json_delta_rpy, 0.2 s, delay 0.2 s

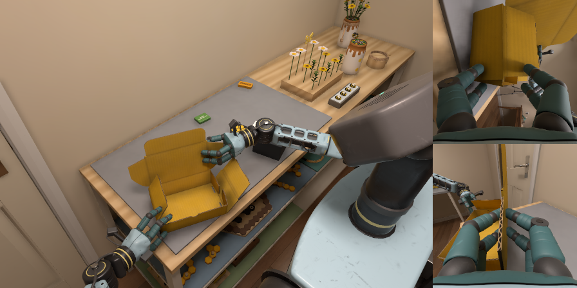R 545 -107 150, 37 92 -12, 92 -38 -7, 0, tips 19 -6 129, 19 6 129, -19 7 130, -19 -5 130. L 491 124 77, 22 -95 -22, -12 -25 96, 63, tips 19 38 131, 19 -42 131, -19 -41 131, -19 37 131. Base. Camera 40 360 846, 51 -52 -69, -72 -70 0

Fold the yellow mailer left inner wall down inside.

{"right": {"thumb": {"thumb_x": -0.9, "thumb_y": -0.5, "thumb_z": 1.2}, "index": {"index_x": 0.0, "index_y": -0.3, "index_z": 1.7}}, "left": {"position": {"x": -1.5, "y": -3.1, "z": -2.2}, "rotation": {"roll": 6.1, "pitch": -3.9, "yaw": 0.2}, "grip": 0.33, "thumb": {"thumb_x": -0.7, "thumb_y": 1.3, "thumb_z": -0.6}, "index": {"index_x": 0.0, "index_y": -1.9, "index_z": 0.2}, "middle": {"middle_x": 0.0, "middle_y": -1.8, "middle_z": 0.1}, "ring": {"ring_x": 0.0, "ring_y": 3.7, "ring_z": 0.0}}}
